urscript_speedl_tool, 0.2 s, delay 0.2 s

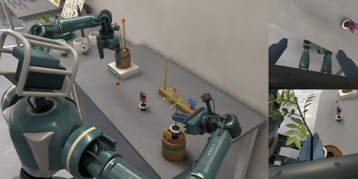R 119 640 743, -68 34 65, 71 5 71, 2. L -151 611 1154, 0 100 0, 74 0 -67, 110. Base. Camera 1675, -3 57 82, 100 5 0

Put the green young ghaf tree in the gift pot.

speedl(in_tool([-0.075, 0.024, 0.052, 0.00, 0.00, 0.00]), a=5) # right
rq_move(255) # right
speedl(in_tool([0.000, 0.000, 0.000, 0.00, 0.00, 0.00]), a=5) # left
rq_move(0) # left
set_base([0.000, 0.000, 0.00])
